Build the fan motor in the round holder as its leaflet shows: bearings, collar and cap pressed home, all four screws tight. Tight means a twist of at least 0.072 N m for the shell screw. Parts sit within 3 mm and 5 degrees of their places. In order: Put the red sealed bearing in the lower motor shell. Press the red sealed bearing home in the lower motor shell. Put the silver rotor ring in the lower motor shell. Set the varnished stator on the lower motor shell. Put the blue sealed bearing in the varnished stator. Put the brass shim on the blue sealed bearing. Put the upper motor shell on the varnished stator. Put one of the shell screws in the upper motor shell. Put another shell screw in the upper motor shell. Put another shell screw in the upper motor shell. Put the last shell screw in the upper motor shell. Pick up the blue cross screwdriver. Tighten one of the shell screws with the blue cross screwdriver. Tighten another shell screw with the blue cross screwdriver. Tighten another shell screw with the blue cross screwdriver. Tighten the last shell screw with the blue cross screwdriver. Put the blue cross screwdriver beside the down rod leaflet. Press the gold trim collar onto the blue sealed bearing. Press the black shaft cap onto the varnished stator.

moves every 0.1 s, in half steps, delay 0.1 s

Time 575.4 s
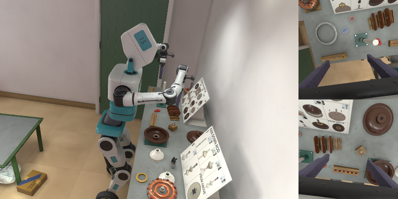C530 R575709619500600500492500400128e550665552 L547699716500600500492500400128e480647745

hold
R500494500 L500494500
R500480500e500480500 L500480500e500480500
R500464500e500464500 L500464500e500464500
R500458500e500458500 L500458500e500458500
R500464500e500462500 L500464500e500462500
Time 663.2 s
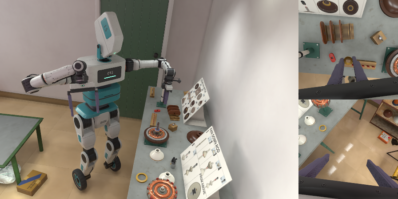C530 R426683507517591463407503464128e350655529 L557724632500600501511501401028e545667710

B534497431
B531498438
B526499447
L501500503 B522499457
B516499467
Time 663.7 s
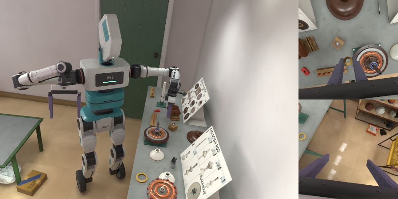C530 R403683496508591460401503486128e333655536 L559724586500600500487500401028e567667663

R500500500 B510500479
R502500501 L501498503500498500500
L502500505
hold
hold
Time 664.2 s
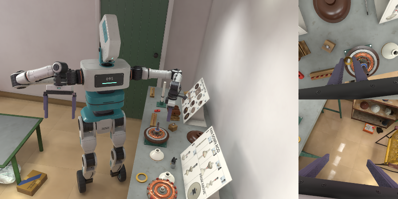C530 R399683495506591460400503491128e329655538 L558724577500600500483500401028e571667650

hold
hold
hold
L488492492500506500500
L474482481500512500500
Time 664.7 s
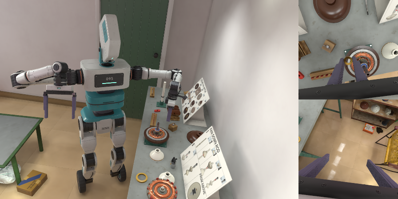C530 R398683494506591460400503492128e329655538 L558724577500600500482500402028e571667651

L458474472500518500500
L448470465500522500500
L444474460500524500500
L443484462500522500500
L454494472499518502500
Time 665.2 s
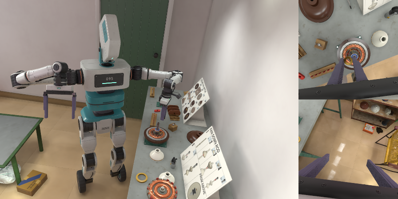C530 R398683494506591460400503492128e329655538 L545717568501600500464500407028e571665639

L469498481499512502500
L485500491
hold
hold
hold
L500514500
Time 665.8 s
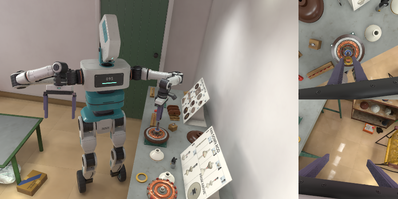C530 R398683494506591460400503492128e329655538 L540717565500600500458500409028e570665632

L503528499
L503532499500502500500
L502528501
L499522502
L500516500
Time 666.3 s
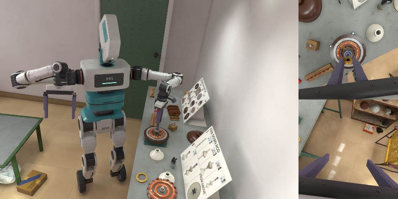C530 R398683494506591460400503492128e329655538 L540723565500600500457500410028e571667632

L500514500
L500512500
L500508500
hold
hold
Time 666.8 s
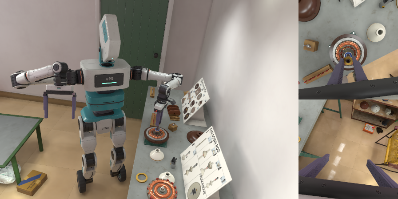C530 R398683494506591460400503492128e329655538 L540727565500600500457500410028e571668633

hold
L500514500e500498500
L500530500e500500500
L500538500
L500540500
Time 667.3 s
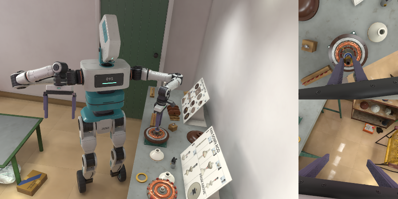C530 R398684494506591460400503492128e329655538 L540731565500600500457500410028e571668633

L500532500
L500524500
L500516500
L500514500
hold
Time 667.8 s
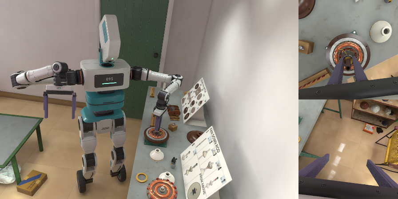C530 R398683494506591460400503492128e329655538 L540738565500600500457500410028e571671633

hold
hold
L500502500500500500515
L500502500500500500514
hold
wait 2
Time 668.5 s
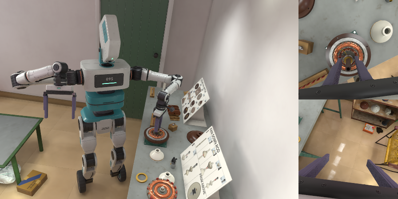C530 R398683494506591460400503492128e329656538 L540739565500600500457500410042e571671633

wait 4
L500478500
L500452500
L500432500
L507424499500498500526
L539442496500494500500
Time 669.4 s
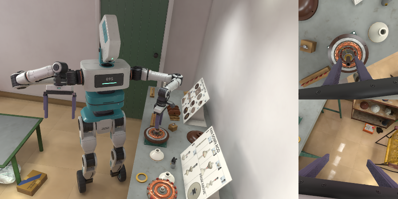C530 R398683494506591460400503492128e329656538 L540730565500600500457500410042e571669633

L576470494500488500500
L599496500502488501500
L607512508500490500500
L606520514500490500500e499502530
L606522519501490498500e501498527
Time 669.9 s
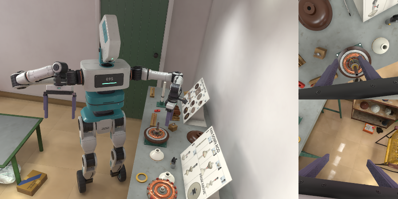C530 R398683494506591460400503492128e329656538 L560723564499600500465499406068e571667638

L607526522499492497500
L607528522499492497500
L605526521501492498500
L604526518501490498500
L604528518499490497500
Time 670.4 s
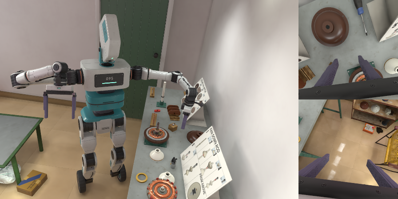C530 R398683494506591460400503492128e329655538 L589730570499600500472500404068e571668642

L603528520499492497500
L600530518499494497500
L592532517499494497500
L569526513502494496500
L545518508502496496500
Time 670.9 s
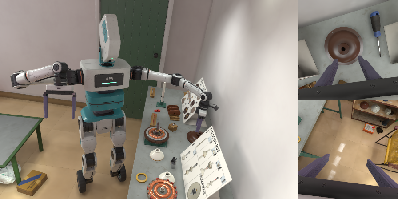C530 R398683494506591460400503492128e329655538 L616738575499600500480499402068e571671635

L523510502
Le500496496
hold
hold
L500514500
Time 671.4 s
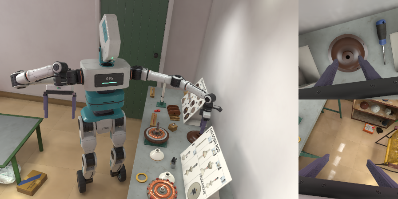C530 R398683494506591460400503492128e329655538 L622740576500600500481500402068e570671630

L502530501
L501540503
L501542503
L500536500
L498526499
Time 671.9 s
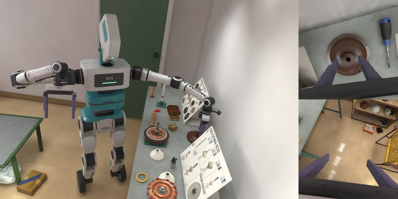C530 R398683494506591460400503492128e329655538 L622748577500600500482500402068e570674630

hold
L500504500
hold
L500500500500500500462
hold
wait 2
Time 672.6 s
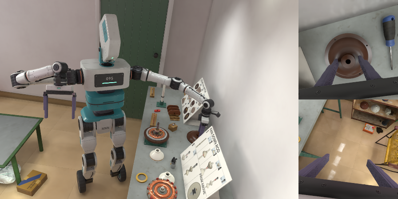C530 R398683494506591460400503492128e329655538 L622751577500600500482500402068e570676630

hold
hold
hold
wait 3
L500478500
L500454500
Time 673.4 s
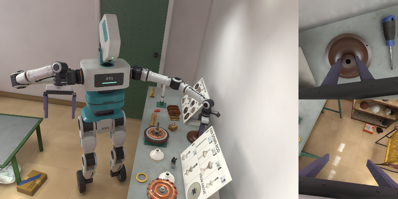C530 R398683494506591460400503492128e329655538 L622751577500600500482500402047e570676630

L501428498
L495412497
L471408495500508500500e505464527
L444416492499516502500e504470539
L423430490499518502500e502478543
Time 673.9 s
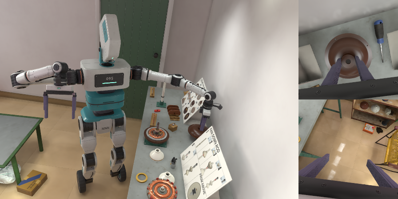C530 R399684494506591460400503492128e329655538 L620733576500600500479500402047e571669633

L408442488499518502500
L400450486499518502500
L397454485499518502500
L397456485501516503500
L397458485501516503500
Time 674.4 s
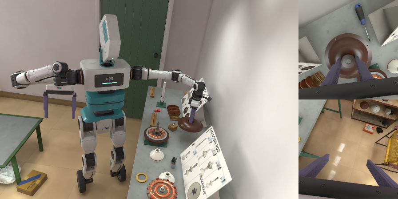C530 R398683494506591460400503492128e329655538 L596718573501600500463500407047e571665643

L402460483499516502500
L407462485499516502500e499484493
L428470488499512502500e500488487
L451478492500508500500e500494487
L473490496e500496491
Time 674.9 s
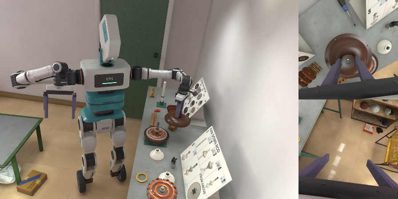C530 R398683494506591460400503492128e329655538 L572708570501600500451500413047e571663642

hold
hold
hold
L478498496500502500500
L453500491
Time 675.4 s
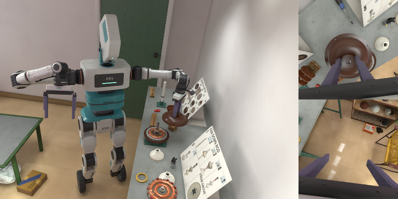C530 R398683494506591460400503492128e329655538 L568707569500600500449500414047e571662641

L427502486
L408502483
L402506483499502502500
L410512484
L440532492e498504477
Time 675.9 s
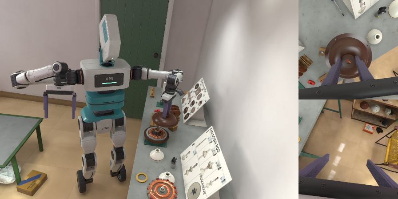C530 R398683494506591460400503492128e329655538 L548709566501600500448500414047e571662635

L471550495e499508493
L491556500
L499552502
L500538500
L500528500
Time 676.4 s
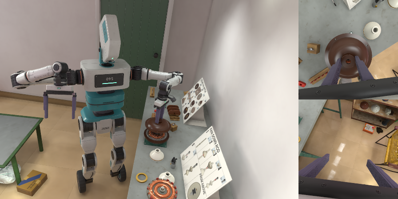C530 R399683494506591460400503492128e329655538 L540722564500600499448499415047e571666632

L500518500
L500514500
L500506500
hold
hold
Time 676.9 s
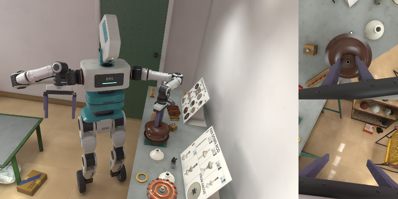C530 R398683494506591460400503492128e329655538 L540728564500600500448500415047e571668633

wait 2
L500516500
L500534500
L499540502
L500534500
L500526500
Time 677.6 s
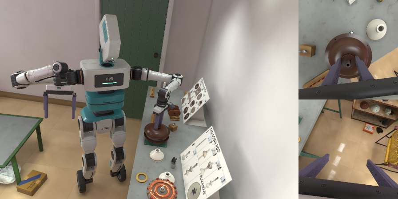C530 R398683494506591460400503492128e329655538 L540734564500600500448499415047e571670633

L500518500
L500514500
L498514499
hold
L498502499500500500500
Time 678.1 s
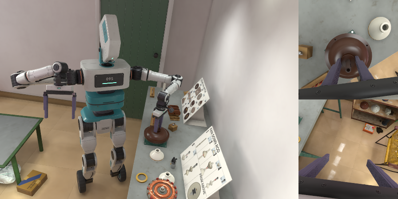C530 R398683494506591460400503492128e329655538 L540740564500600500448500415047e570672633

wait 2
L500498500
L499496502
hold
L498494499500498500500
hold
L500496500
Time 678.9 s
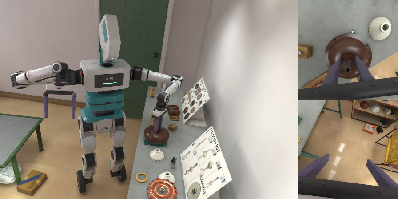C530 R398683494506591460400503492128e329655538 L540740564500600500449500414047e570672633

L500500500500500500521
hold
hold
hold
hold
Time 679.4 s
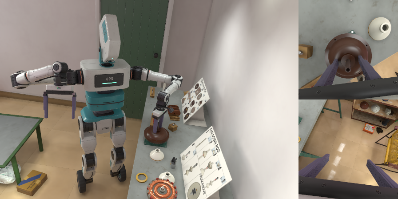C530 R398683494506591460400503492128e329655538 L540740564500600500449500414068e570672633

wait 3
L500480500
L500458500
L500438500e503472499
L501428503500498500460
L509430504499490502460
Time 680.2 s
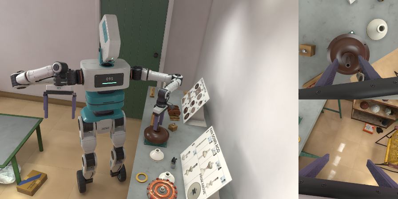C530 R398684494506591460400503492128e329655538 L540732564500600500449500414068e571669633

L520442509499480502460
L538462522500472500500
L554482536502466501463
L562502547502466501500
L563518554500466500500
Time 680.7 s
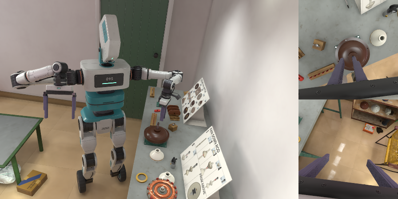C530 R398684494506591460400503492128e329655538 L548718569500600499467499406028e571665640

L562528560501466498500
L561532562503466499500
L559532559500468500500
L554530554500470500500
L542524542501478498500
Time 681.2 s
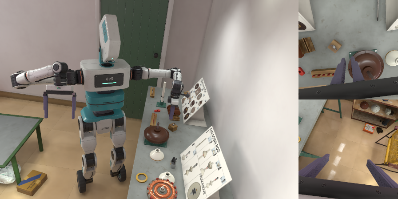C530 R398683494506591460400503492128e329655538 L565725585499600500499500400018e569667660

L527516526501486498500
L514508513501492498500
L505502504
hold
hold
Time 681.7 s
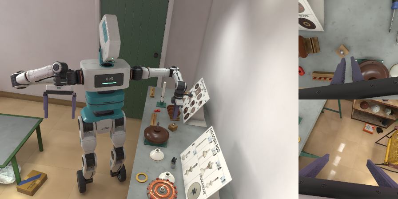C530 R398683494506591460400503492128e329655538 L571729591500600500511500401018e567668666

B501500497
B505500489
B512500477
R499502497 L500500496 B519499464
B524499453
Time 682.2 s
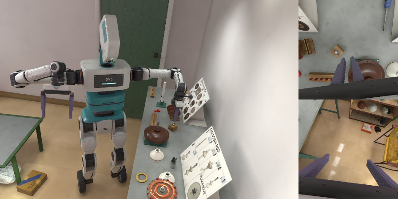C530 R393683493504591459400503496128e327655539 L571729582500600500506500400018e569668660

R496502498 B528499444
B532498436
B535497430
L497500496 B537497426
B538498424
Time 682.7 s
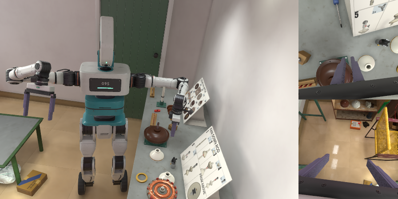C530 R368683490494591459402503520128e315656550 L561729534500600500483500401018e578668613

L500500500 B538498424
B537497426
B535497430
B532498437
B528499445
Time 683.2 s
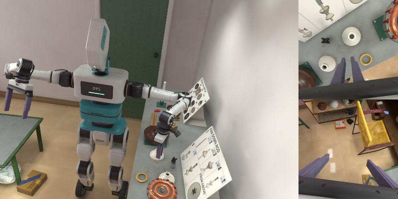C530 R337684494483591463411503546128e303656567 L536729483500600500456500410018e573668553

B523499455
L501500503 B517499466
R502500501 B511500477
L503498504 B505500489
R504498500 B500500501
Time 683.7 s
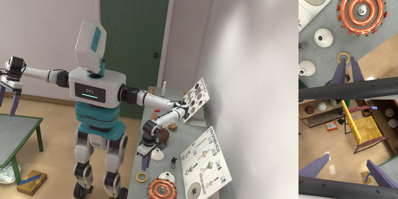C530 R324684499479591465418503558128e299656577 L518729461501600500444500417018e564668522

B498500510
L502500501 B498500517
B498500524
R499500497 B498500531
R501500498 L502500501 B497500538
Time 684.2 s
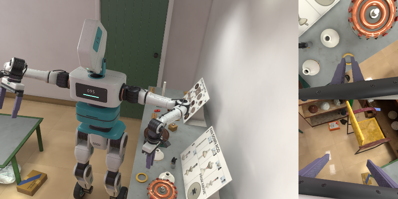C530 R329684493481591464415503553128e300655571 L526729468500600500449500414018e567668528

B496500545
B495500551
B495500557
B494500562
L501500503 B494499567
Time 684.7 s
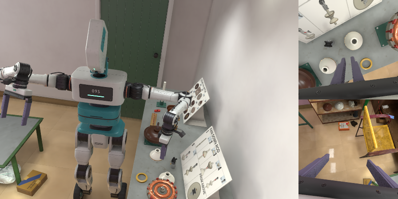C530 R348684477488591461407503536128e304655549 L546729489500600500467500406018e574668555

R502498501 L501500503 B493499571
B493500575
R501500498 B492500578
B492499580
B492499582
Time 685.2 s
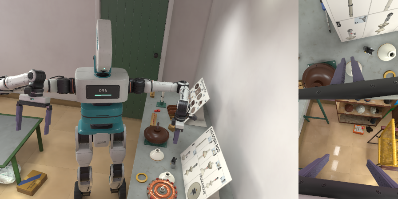C530 R381684460499591459400503508128e318655517 L567729527500600500494500400018e576668597

B493499583
B493500583
B492500582
B492500581
B492499580
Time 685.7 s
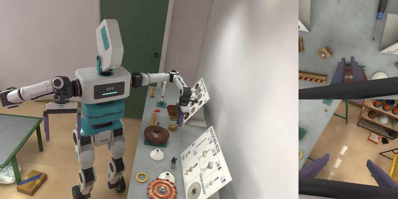C530 R421684452512591461403502477128e343655487 L578729574500600500526500403018e564668644

B493499577
R500500500 B493499574
B493500570
B494500566
B494500561
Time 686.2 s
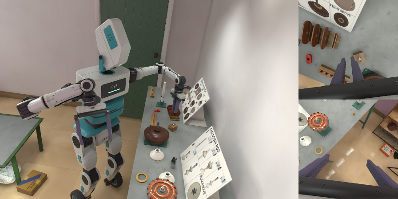C530 R458684457522591466413502451128e374655468 L574729618500600500552500414018e540668681

R498500499 B495499556
B495499550
B496500543
L501500498 B497500537
R500500500 B497500530
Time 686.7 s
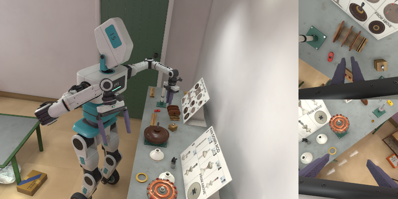C530 R481683466528591471424503435128e398655460 L564729646501600500567500426018e518668703

B498500523
B499500515
R498500499 L501500498 B499500507
hold
hold
